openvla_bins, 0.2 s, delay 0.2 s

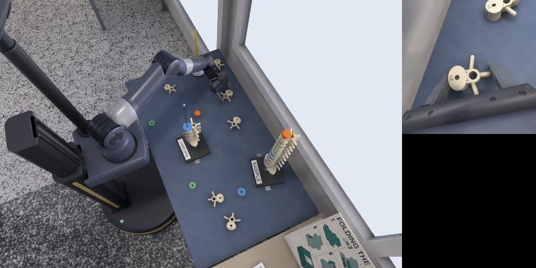R 145 -219 1496, 53 70 48, -65 70 -30, 77. Base. Camera 1287, -3 -42 -91

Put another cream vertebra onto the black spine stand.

119 123 93 131 110 107 157 128 128 128
